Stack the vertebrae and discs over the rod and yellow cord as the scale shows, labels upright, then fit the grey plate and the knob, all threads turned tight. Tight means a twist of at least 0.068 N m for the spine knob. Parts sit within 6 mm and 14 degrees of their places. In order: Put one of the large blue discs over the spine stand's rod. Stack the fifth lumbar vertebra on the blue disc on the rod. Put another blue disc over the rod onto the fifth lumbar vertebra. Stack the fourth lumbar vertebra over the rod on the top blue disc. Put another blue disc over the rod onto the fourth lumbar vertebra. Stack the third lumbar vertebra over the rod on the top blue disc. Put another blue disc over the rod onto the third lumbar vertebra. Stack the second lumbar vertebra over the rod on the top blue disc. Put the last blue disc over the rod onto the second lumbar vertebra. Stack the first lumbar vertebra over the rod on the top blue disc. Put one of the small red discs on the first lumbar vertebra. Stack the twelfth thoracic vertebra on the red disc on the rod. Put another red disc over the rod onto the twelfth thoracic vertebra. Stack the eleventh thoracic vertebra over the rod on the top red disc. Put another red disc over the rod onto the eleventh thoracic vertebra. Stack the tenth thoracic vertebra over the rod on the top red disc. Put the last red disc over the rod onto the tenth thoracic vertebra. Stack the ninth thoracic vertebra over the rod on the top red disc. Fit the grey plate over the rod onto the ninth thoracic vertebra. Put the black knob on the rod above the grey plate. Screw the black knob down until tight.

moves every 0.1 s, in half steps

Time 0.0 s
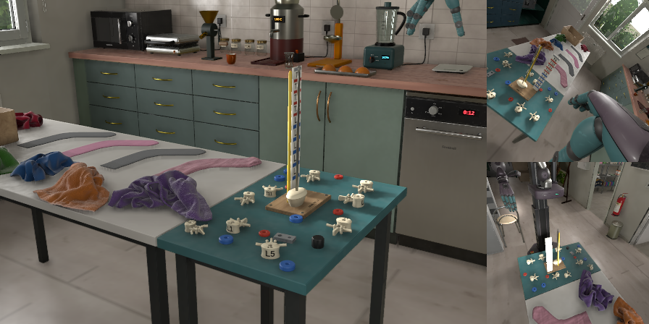C518 R615531585500600500412500547096t515488623i521606624m504606625r487607622l472604602e654419513

hold
B504499500
B516496500
R499500501 B531492500
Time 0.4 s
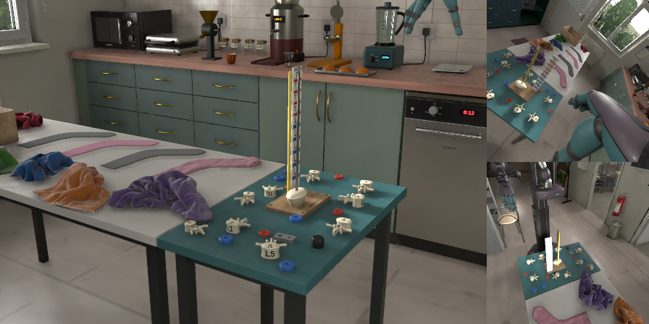C518 R613530587500600500412500547096t515488623i521606624m504606625r487607622l472604602e652419515

B545488501
B553486501
B555485501
B552486501
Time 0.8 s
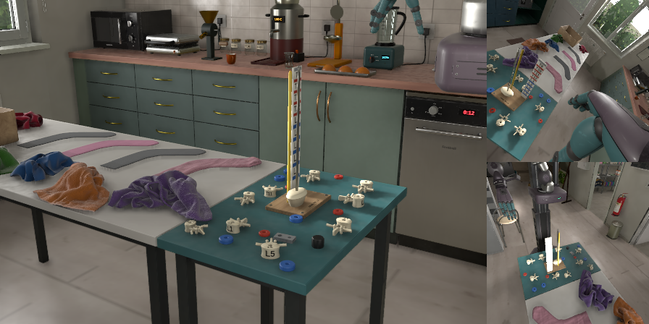C518 R594531604500600500411500546096t515488623i521606624m504606625r487607622l472604602e636419530

B544488501
B531492500
B516496500
R506496491
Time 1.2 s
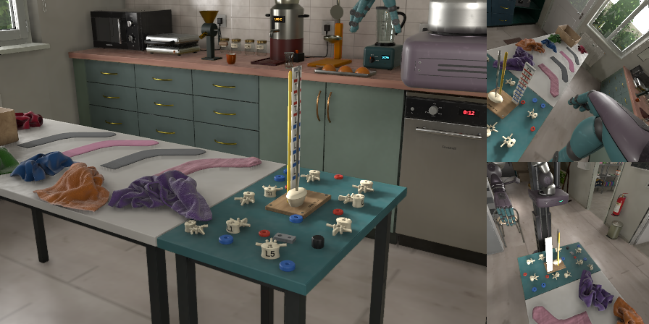C518 R585531613500600499411500546096t515488623i521606624m504606625r487607622l472604602e625419540

hold
hold
hold
hold
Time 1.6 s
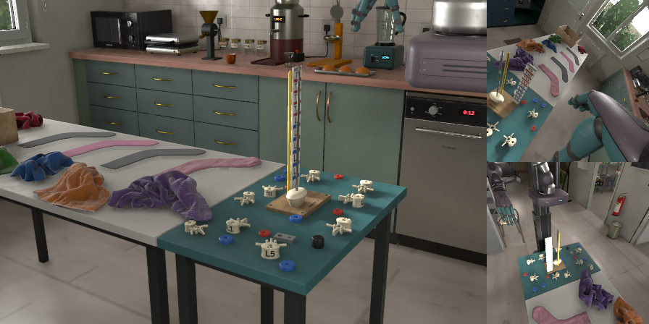C518 R586530611500600500411500546096t515488623i521606624m504606625r487607622l472604602e625419539

hold
hold
hold
R501500499
R500510497e500512500
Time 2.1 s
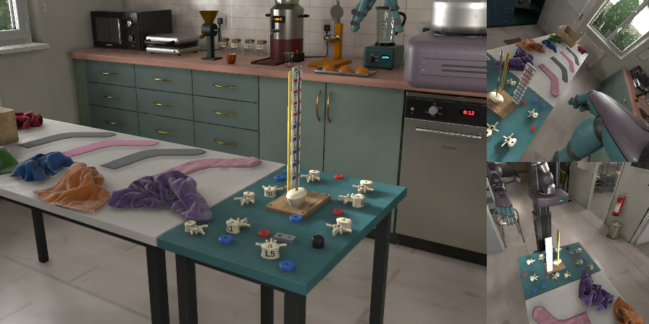C518 R585531612500600500411500546096t515488623i521606624m504606625r487607622l472604602e625419540

R499528499e500530500
R499548499e501546501
R500560500e503556506
R501562499e503558506
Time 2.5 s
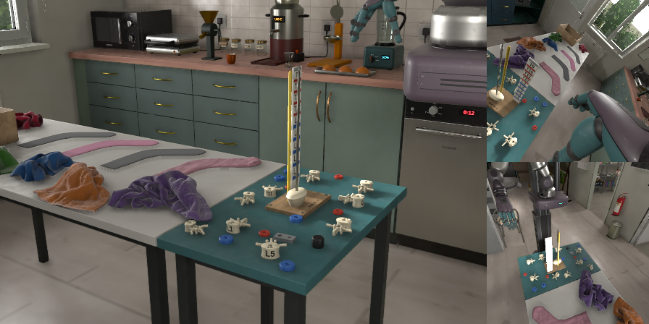C518 R585538612500600500411500546096t515488623i521606624m504606625r487607622l472604602e626425540

R501554499e500554500
R500536497e496544493
hold
hold
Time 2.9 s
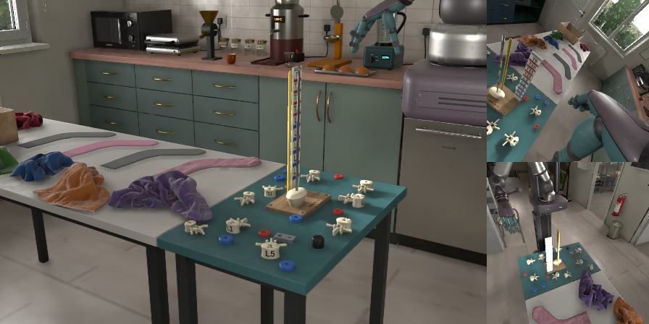C518 R585544612500600500411500546096t515488623i521606624m504606625r487607622l472604602e625432540

hold
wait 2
Ri499500500m500493500r500499500
Ri497500500m500467494r500480501l501492504
Ri495500500m501444473r501448487l503463506
